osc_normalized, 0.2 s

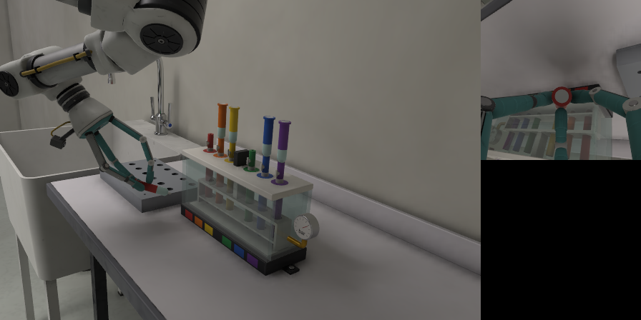R 408 -272 99, 32 -56 -76, 92 36 13, 15, tips 0 -14 199, 13 8 199, -10 6 198. Base. Camera -109 -895 411, 77 56 -30, 60 -80 5

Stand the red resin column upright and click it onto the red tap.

[0.054, 0.076, 0.023, -0.001, 0.182, 0.093, 1.00, 0.000, 0.000, 0.000, 0.000, 0.000, 0.000, 0.000, 0.000, 0.000, 0.000, 0.000, 0.000]
